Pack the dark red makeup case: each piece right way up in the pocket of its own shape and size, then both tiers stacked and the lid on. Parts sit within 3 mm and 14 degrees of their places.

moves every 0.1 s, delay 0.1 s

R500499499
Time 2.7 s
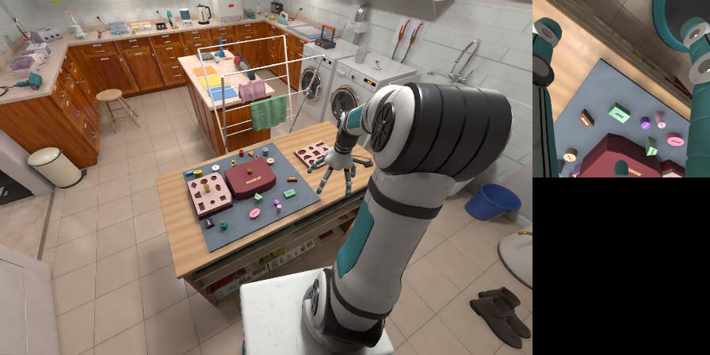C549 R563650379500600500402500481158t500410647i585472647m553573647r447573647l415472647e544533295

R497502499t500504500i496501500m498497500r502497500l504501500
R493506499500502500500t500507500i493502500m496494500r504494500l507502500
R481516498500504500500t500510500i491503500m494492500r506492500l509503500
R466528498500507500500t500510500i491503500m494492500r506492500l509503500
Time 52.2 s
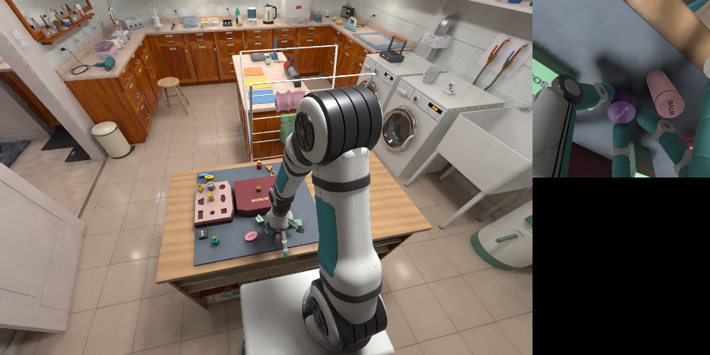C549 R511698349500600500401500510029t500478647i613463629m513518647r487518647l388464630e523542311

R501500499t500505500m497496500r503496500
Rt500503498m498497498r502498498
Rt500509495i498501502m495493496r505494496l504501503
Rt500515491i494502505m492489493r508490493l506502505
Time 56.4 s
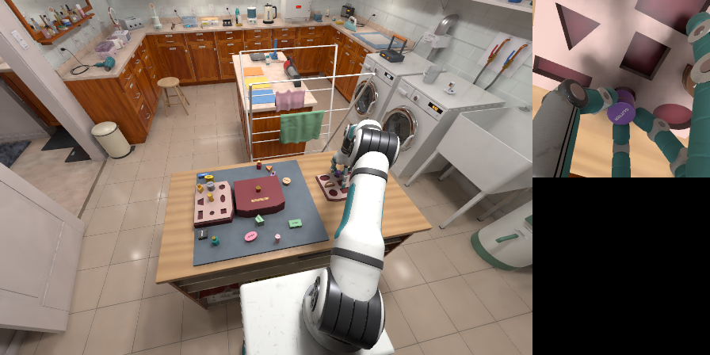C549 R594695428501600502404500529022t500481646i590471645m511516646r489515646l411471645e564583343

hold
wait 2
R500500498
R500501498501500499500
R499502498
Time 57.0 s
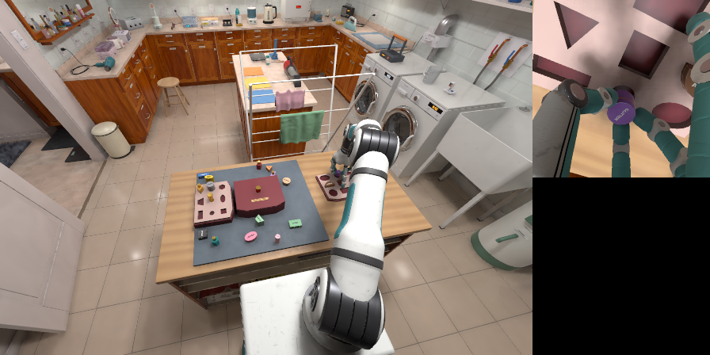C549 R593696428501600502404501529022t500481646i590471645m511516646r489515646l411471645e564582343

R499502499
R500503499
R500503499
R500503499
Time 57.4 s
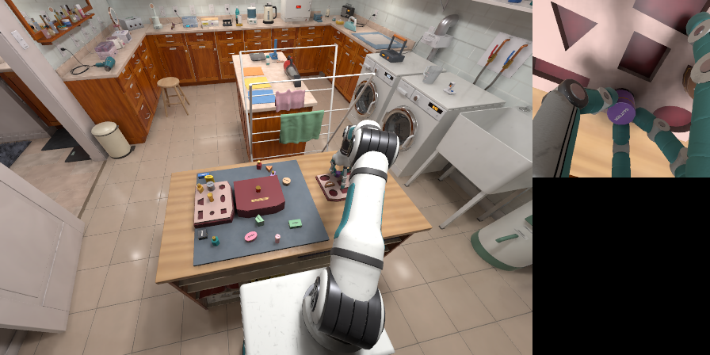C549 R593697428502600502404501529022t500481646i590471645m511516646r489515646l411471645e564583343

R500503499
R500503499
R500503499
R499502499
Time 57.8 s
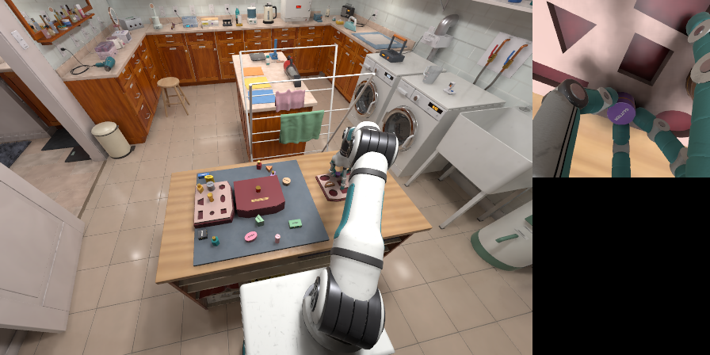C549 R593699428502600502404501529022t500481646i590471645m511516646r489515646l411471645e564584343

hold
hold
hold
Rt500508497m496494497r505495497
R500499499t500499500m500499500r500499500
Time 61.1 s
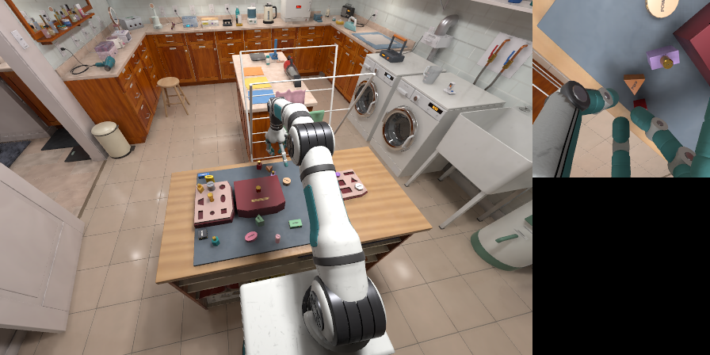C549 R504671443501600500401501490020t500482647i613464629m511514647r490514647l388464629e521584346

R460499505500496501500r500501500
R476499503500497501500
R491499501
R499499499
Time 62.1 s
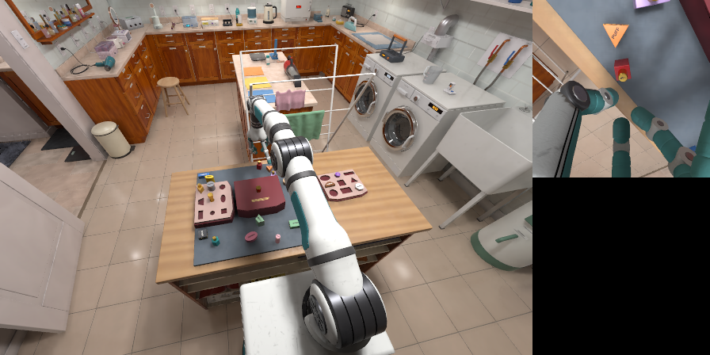C549 R488671445500600500401500484020t500482647i613464629m511515647r490515647l387464629e515593348

R503499499
hold
hold
R502501497500498500500
R502504496500496500500
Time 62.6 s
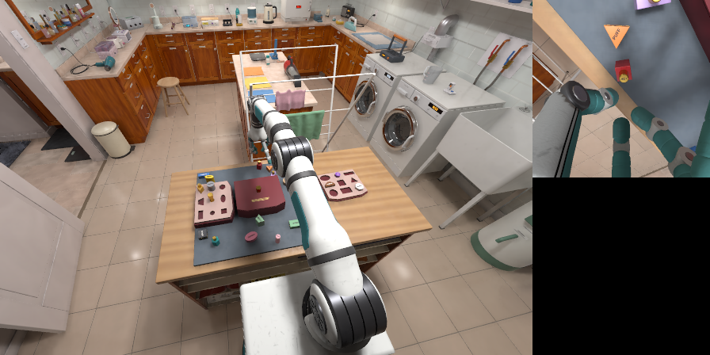C549 R489672445500600500401500483020t500482647i613464629m511515647r490515647l387464629e515592348

R502511496501496500500
R501520497501497500500
R501527498
R501531499
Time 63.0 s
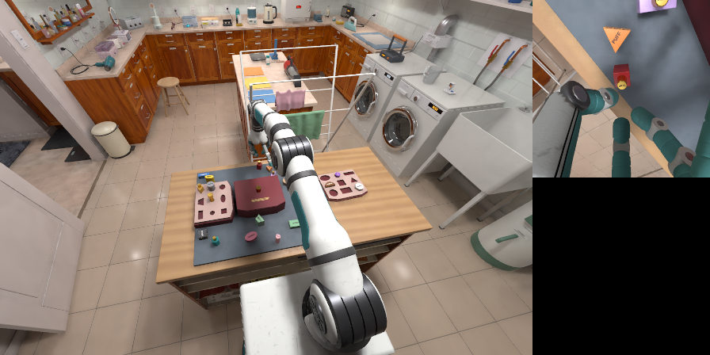C549 R489678444500600500402500478020t500482647i613464629m511515647r490515647l387464629e515594348

R501529499
R501523499
R501514499
R502507498t500502500m498498500r501498500
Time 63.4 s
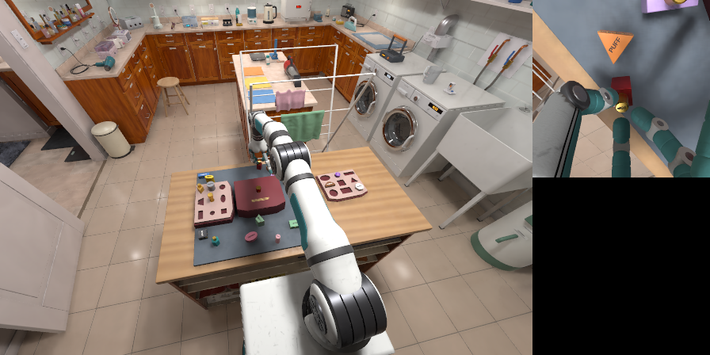C549 R489690444500600500402500478020t500482647i613464629m511515647r490515647l387464629e515599349

Rt500505500m497496500r503496500
R501499499t500505500m496496500r503496500
Rt500505500m496495500r503495500
Rt500506500m496495500r503495500
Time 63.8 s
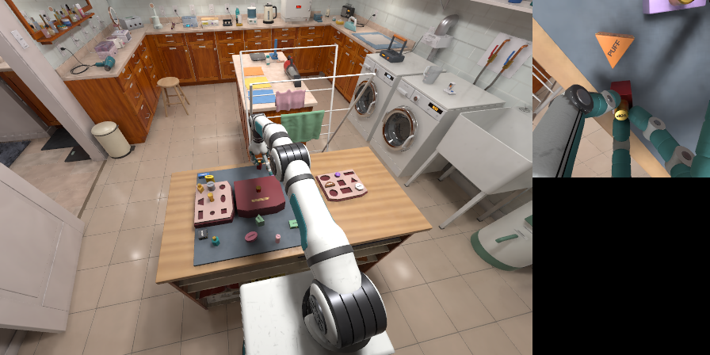C549 R489691444500600500402500478013t500486647i613464629m508512647r492512647l387464629e515599349

Rt500504497i499500501m497496497r503496497l500500501
Rt500510493i497501503m494492493r506492493l504501503
Rt500516489i494502505m491488490r509488490l506502505
Rt500516490i494502505m491488491l508502507
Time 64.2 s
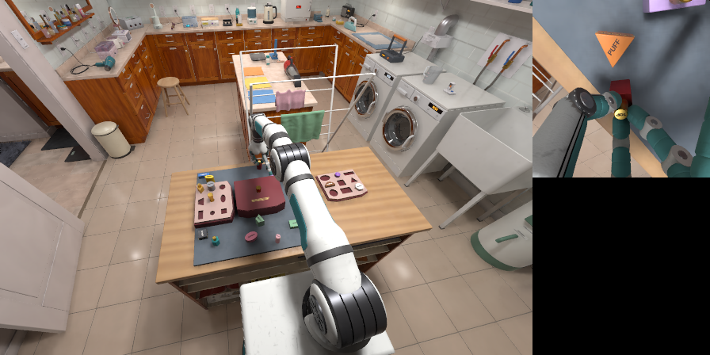C549 R489692444500600500402500478009t500487647i611464630m508510647r492510646l390465632e515599349

Ri494502505l506501504
Ri494502505l504501503
Ri494502504
Ri494502504l505502503
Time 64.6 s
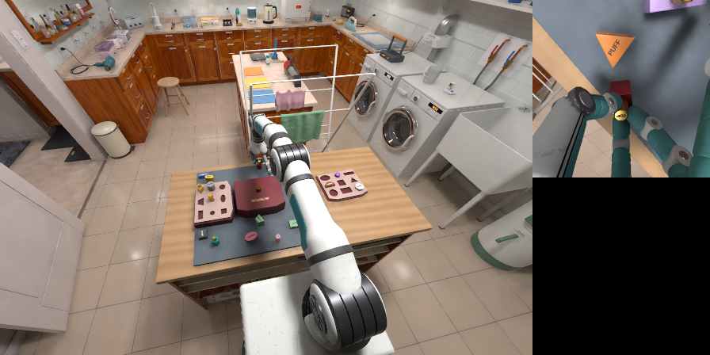C549 R489691444500600500402500478009t500488646i603467637m507510647r493510646l398467639e515599349

R502498499i494502504l503501502
R502493499i493502504l503501502
R501485498i493502504l504501502
R498471493500499500500i493502504l503501502
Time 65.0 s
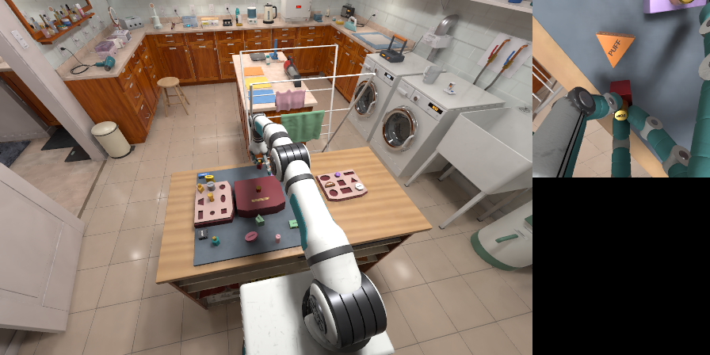C549 R489690444500600501402500478009t500488646i596469641m507510647r493510646l402468641e515597349

R495461486500498500500i494502503
R489458474500496501500l502501501
R483463462499495501500l501500500
R478473453499494500500
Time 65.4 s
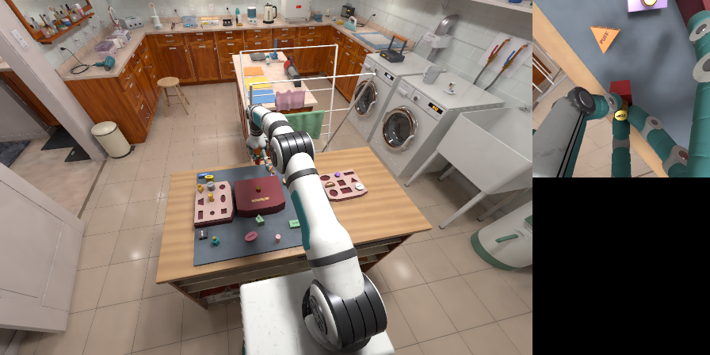C549 R484673434499600501404500473009t500488646i589471645m507510647r493510646l406469643e514577341

R475485447500492500500l502501501
R473493442500491500500
R473497441499490500500l503501502
R473499441499490500500
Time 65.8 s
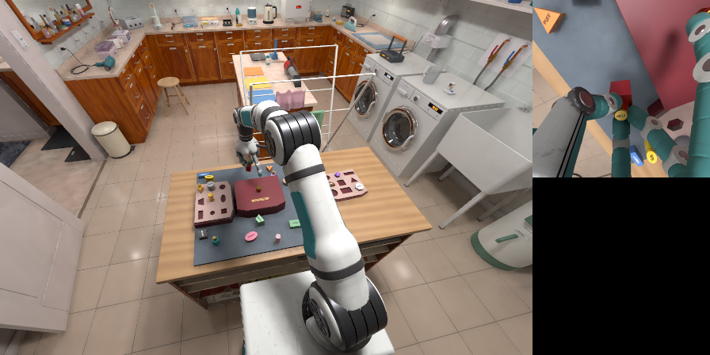C549 R474669413500600501407500463009t500488646i589471645m507510647r493510646l407470644e510559327

R472499441499490500500
R472499441499489500500
R473499442499488501500r508489492l499500499
R475500445499488501500
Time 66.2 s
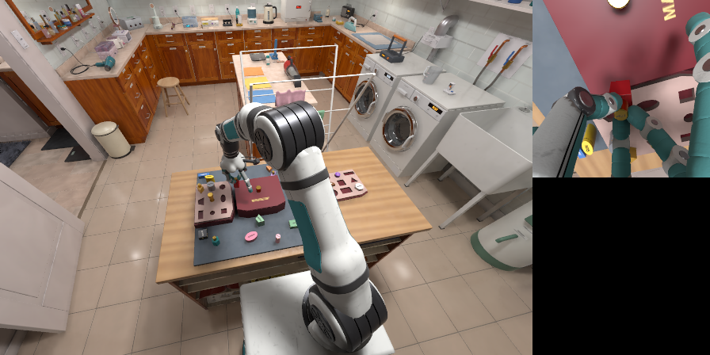C549 R461669388500600501414500448009t500488646i589471645m507510647r493510646l409470645e506549314

R477501449499489500500
R482509461500492500500l502500501
R490520477500495501500
R497523490
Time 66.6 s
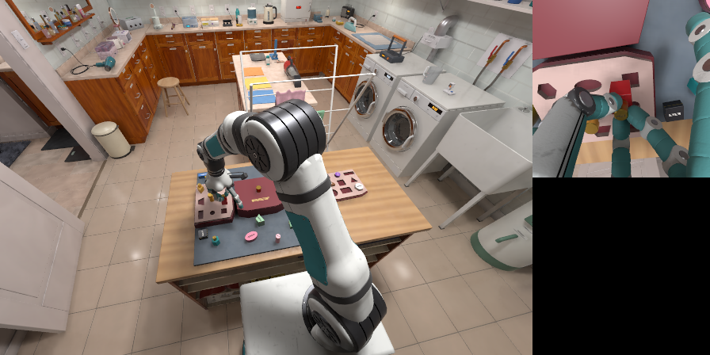C549 R451674369499600501423500436009t500488646i589471645m507510647r493510646l409470645e503547308

R500518497
R501509499
hold
hold
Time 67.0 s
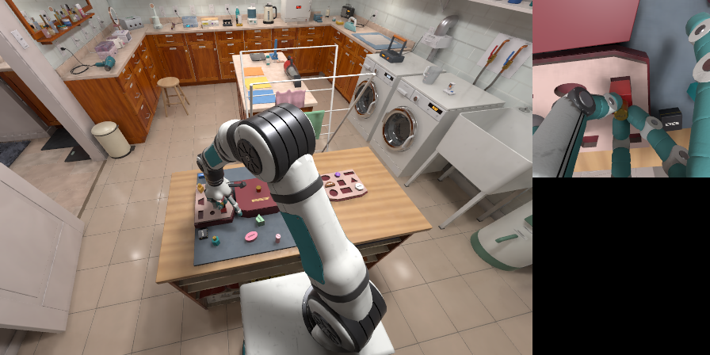C549 R451679368499600500423499436009t500488646i589471645m507510647r493510646l410470645e501549309

hold
hold
R501500500
R501502500
R501503499501500500500
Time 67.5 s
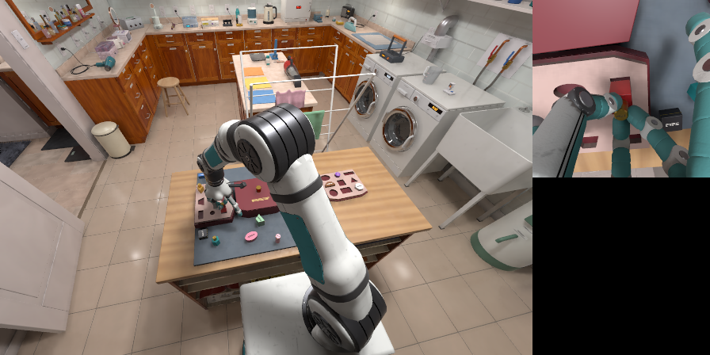C549 R451680368499600500423499436009t500488646i589471645m507510647r493510646l410470645e501549310

R501502499
R501502499
R501502500
R501503499
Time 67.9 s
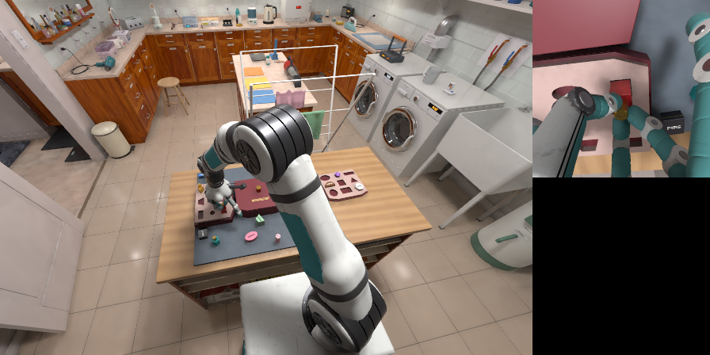C549 R451681368499600501423500436009t500488646i589471645m507510647r493510646l410470645e501550310

R501503499
R501504499
R501503499
R502502499
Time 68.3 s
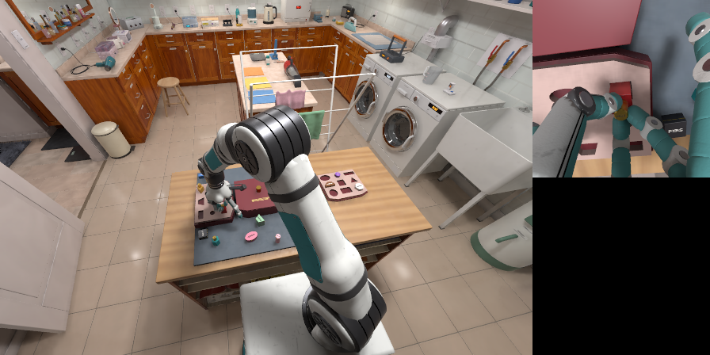C549 R451683368499600501423500436009t500488646i589471645m507510647r493510646l410470645e500551311

hold
hold
Rt500514491m492489492r508490493
Rt500507496m496495496r504495497
Rt500499500m499500500r500499500
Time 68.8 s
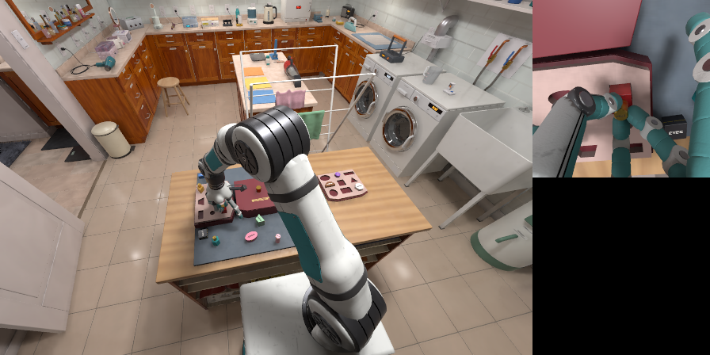C549 R451683368499600501423500436009t500488646i589471645m508510647r493510646l410470645e500551311

Rm500501500r499500500
Rm500501500r500501500
Rt500500499m501501499r500501499
Rt500499499r499501499
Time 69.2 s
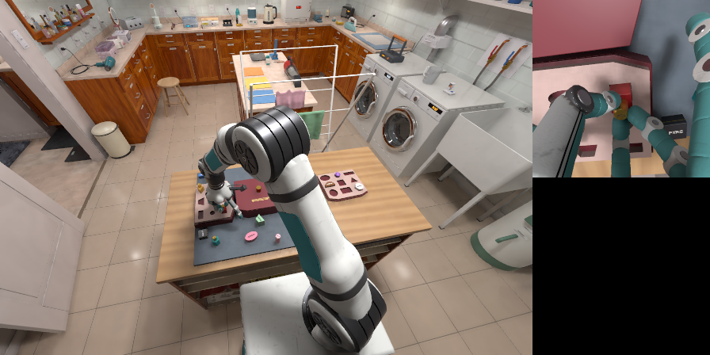C549 R451683368499600501423500436013t500486647i589471645m508512647r491512647l410470645e500551311

Rt500495499i503499499m504505499r497504499l497499499
Rt500494500i512496494m503504500r497504500l487496493
Rt500496501i513496492l484495489
Ri515495489l487496491
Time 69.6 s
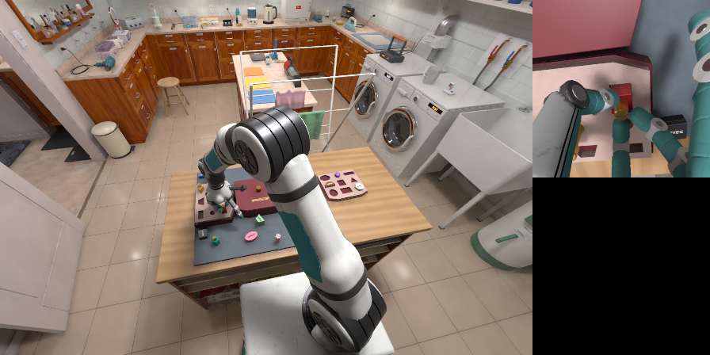C549 R451683368499600501423500436022t500480646i599468640m511515646r489515646l399467639e500551311

R501496499i512496491
R501492499i511496491l490497491
R500483496500498500500t500502499i506498495r501500500
R500474491500494500500t500506497i501500499m497497498r503496498l495499496
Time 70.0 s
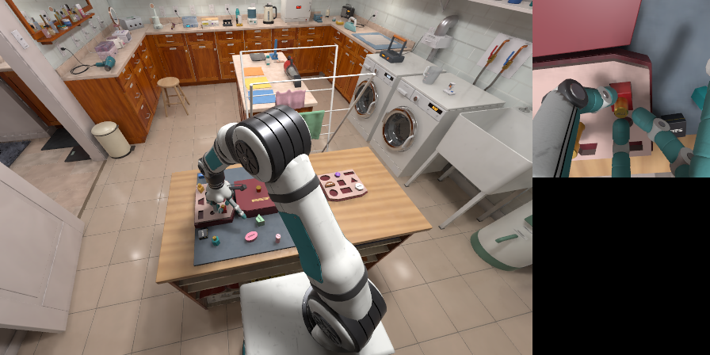C549 R451681368499600501423500436023t500480647i611464631m511516646r488516646l392465634e501549309

R498473480500487500500t500501500i501500499m499499500r501499500l495499496
R496480467500478500500t500503499i500500501m498498499r502498499l497499497
R495489457500471499500t500507497i495501504m496494497r504494497l501500501
R494496452500467499500t500499501i501500500m501501501r499501501l498499498
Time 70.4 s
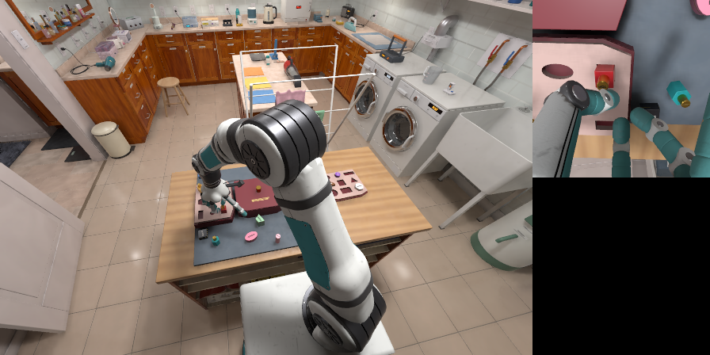C549 R449672358499600501442500419017t500484645i613463629m510514645r490514646l389464631e504542300

R494499453499468499500t500496502
R495499459499471499500i503499498l497499497
R497499471499479500500i504499496
R499499483499488500500i502499498
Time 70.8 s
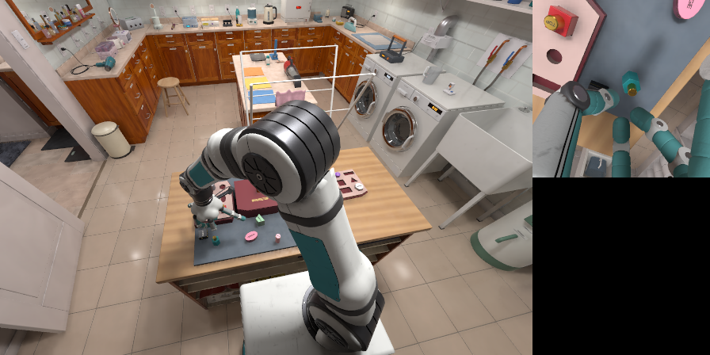C549 R446672339500600501483501401020t500482646i611464631m511515646r490514646l388463630e505539292

R501499493
R501499497500499500500
hold
hold
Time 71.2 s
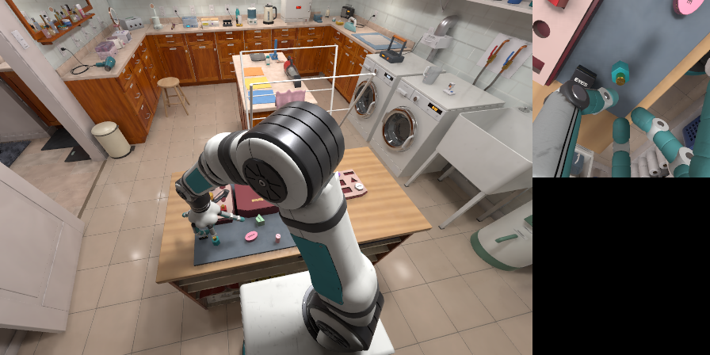C549 R446672336500600500490500400021t500482647i613463629m511515646r489515647l389464631e505539291

hold
R501501499500502500500
R500505498500504500500
R500512498
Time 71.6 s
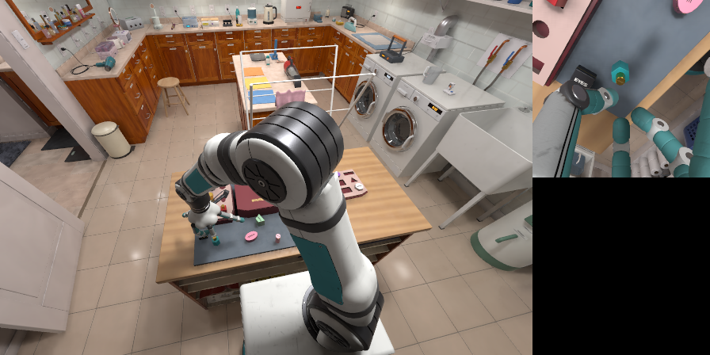C549 R446673336500600500487500401021t500482647i613463629m511515646r489515647l389464631e504539292

R500520499
R501527500
R501531500
R501529499
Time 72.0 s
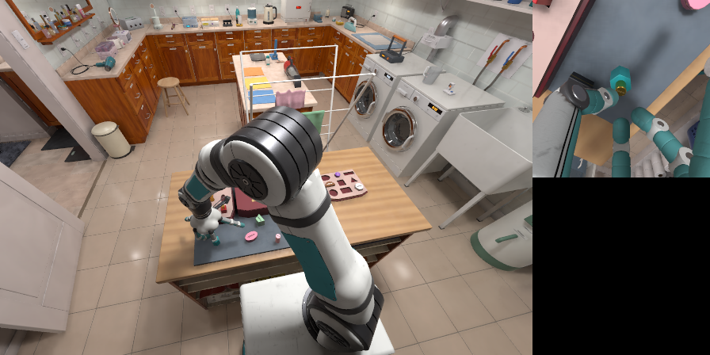C549 R446686336501600500487500401021t500482647i613463629m511515646r489515647l389464631e498544296

R501524499
R502514499
R502507499t500502500m499499500r501499500
Rt500505500m497496500r503496500
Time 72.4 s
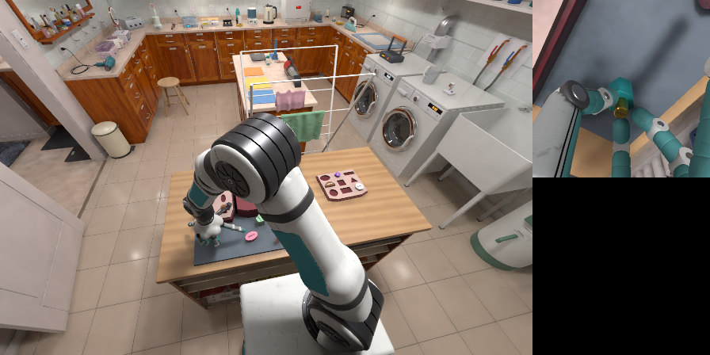C549 R446691336501600500487500401020t500482647i613463629m511515647r489515647l389464631e495547299

Rt500505500
Rt500505500m497496500r503496500
Rt500505500m497496500r503495500
Rt500500499m497496500r500499500
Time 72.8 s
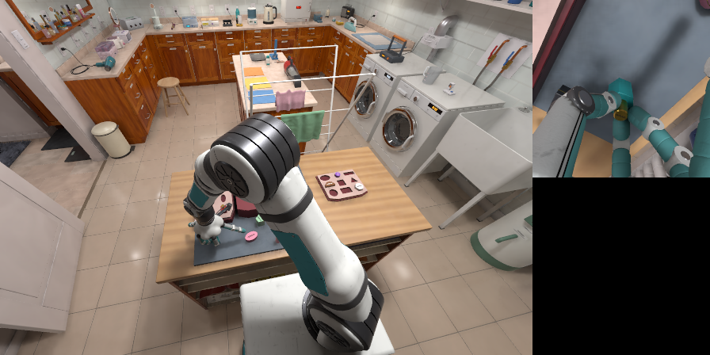C549 R446691336500600500487500401011t500487648i613463629m508511648r492511648l389464631e494547299

Rt500505497m498497498r503496497l499500499
Rt500511493i497501503m495493494r506492494l501500501
Rt500516491i494502506m493491492r508489492l504502504
Rt500512493i493502506m494492494r507492494l507502505
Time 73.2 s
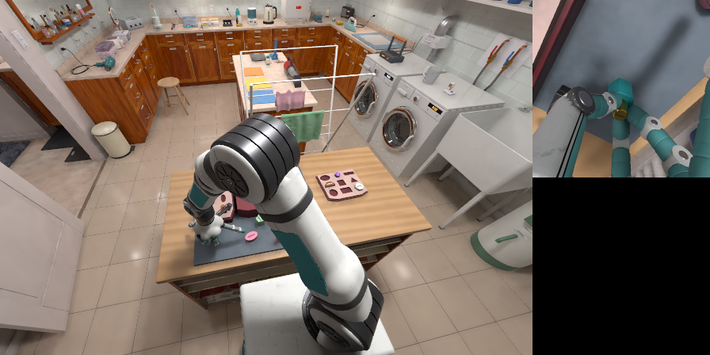C549 R446692336500600500487500401009t500487646i610464632m507510646r492510647l391464632e494547299

Ri493502506l507502506
Ri494502505r506491494l506502505
Rt500512493i494502505l506502504
hold
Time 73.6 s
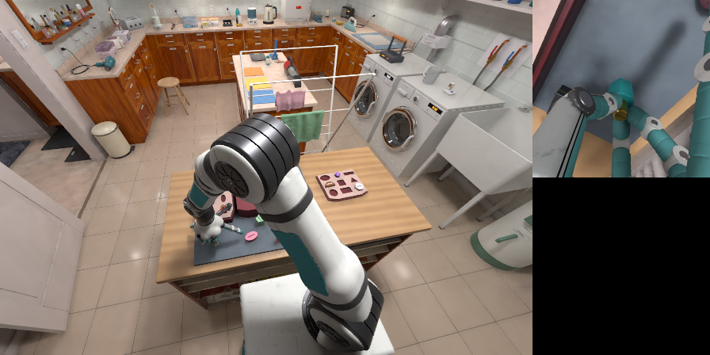C549 R446692336500600500487500401009t500488646i603466638m507510646r492510647l398467639e494547299

Rl502501501
R501498500r507490493
R501493500t500513493m494491494
R501486500t500513492
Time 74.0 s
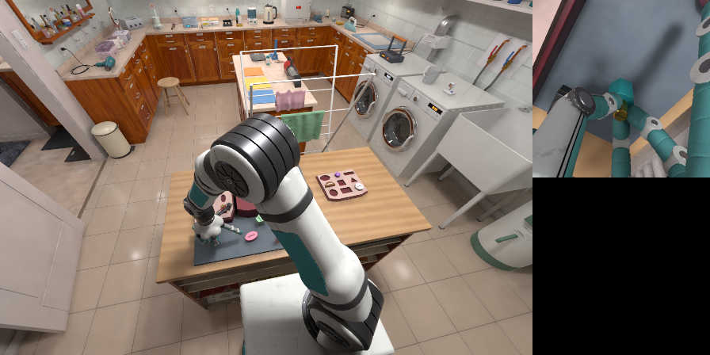C549 R446691336500600500487500401009t500488646i600467640m507510646r492510647l405469643e495547299

R501473502500501501500
R501461508t500514492r508490493
R501454524500503500500m493490493r508489492
R500454541500505500500t500515491
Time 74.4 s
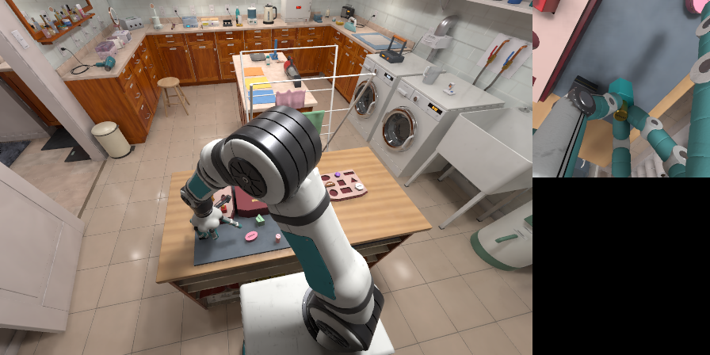C549 R446676341500600500484500401009t500488646i600467640m507510646r493511647l405469643e502541296

R499463554499506500500m492489492r509488491
R500474561499506501500
R500487564500505501500
R500495563501505501500
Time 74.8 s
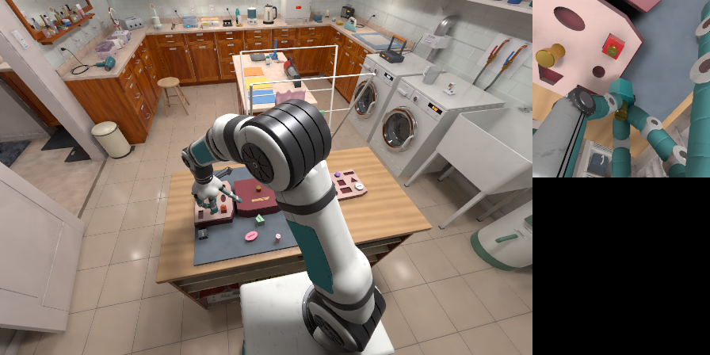C549 R445664370498600499475499403009t500488646i600467640m507510646r493510646l405469643e503545304

R500499562500504500500
R500501561500503501500
R501508557501503501500
R501516549501503501500
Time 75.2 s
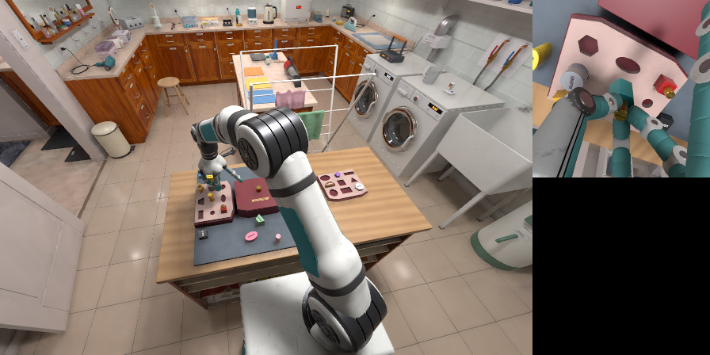C549 R445666393498600499471498404009t500488646i600467640m507510646r493510646l405469643e500557319

R500526532
R500532516
R501525504
R501514500
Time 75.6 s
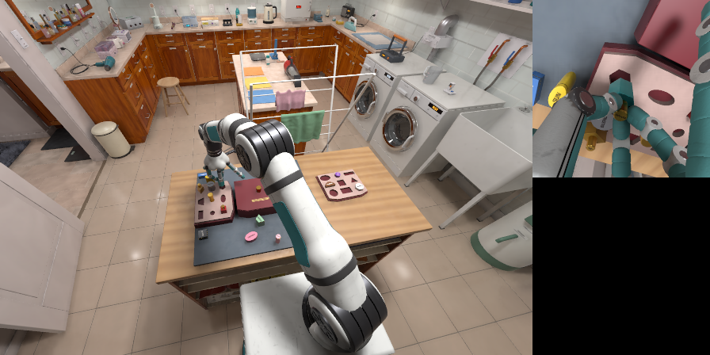C549 R445677402497600499469498405009t500488646i600467640m507510646r493510646l405469643e497568327

R501505498
R501501499
hold
hold
R501499499
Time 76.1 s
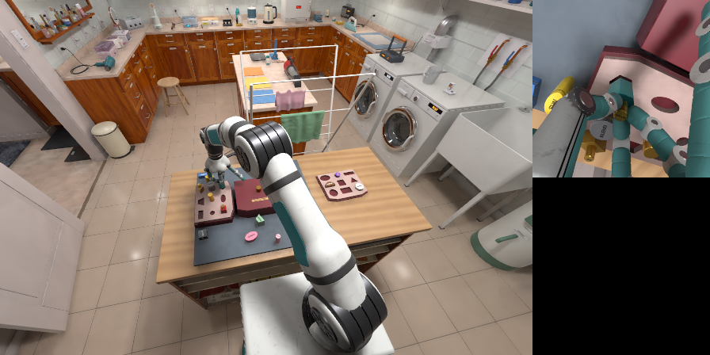C549 R445679403497600499469499405009t500488646i600467640m507510646r493510646l405469643e497569328

R500500499501501500500
R500502499
R501502499
R501502499
R501502499
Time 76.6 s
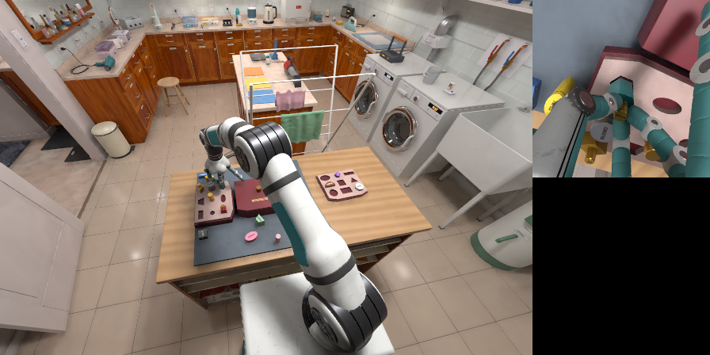C549 R444680403497600500469499405009t500488646i600467640m507510646r493510646l405469643e496569328

R501503499
R501503499
R501503499
R501503499
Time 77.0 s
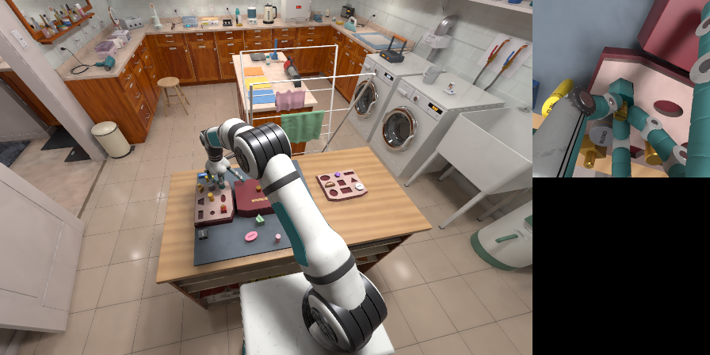C549 R444682402497600500469499405009t500488646i600467640m507510646r493510646l405469643e496570328

R501503499
hold
R502500499
R502499499
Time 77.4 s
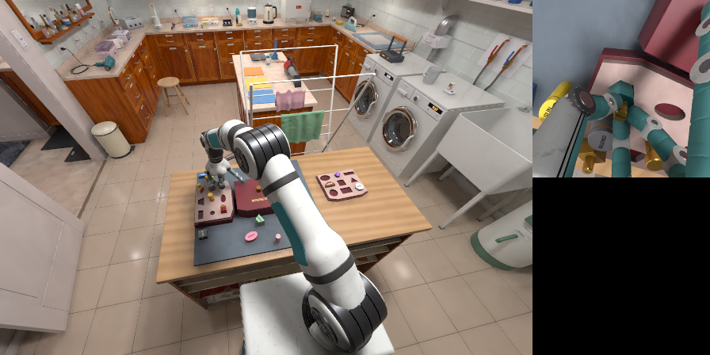C549 R444684402497600500469499405009t500488646i600467640m507510646r493510646l405469643e496570328

hold
R501499499500500499500t500512493m494492494r506491494l496499498
Rt500504498m498497498r502497498l499500499
R501499499500500500500t500499500m500501500r500501500l501500500
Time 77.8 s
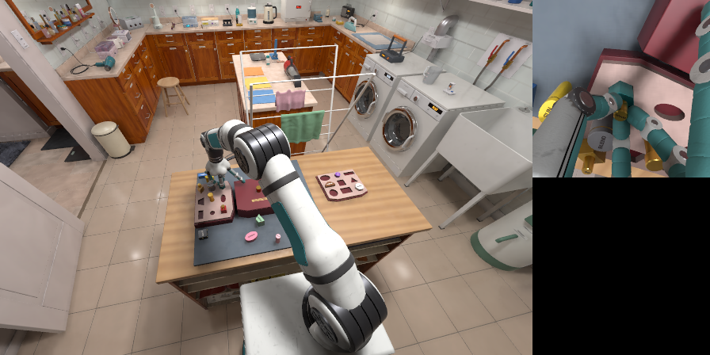C549 R444684402498600500469500405009t500488646i600467640m507510646r492511647l404469643e496571328

hold
Rt500499500m500501500r500500499l500500501
Rm501500500r500500499l498500499
Rt500497500i502499498m502502500r498502500l496499498
Rt500494500i506498496m504504500r497504500l492497495
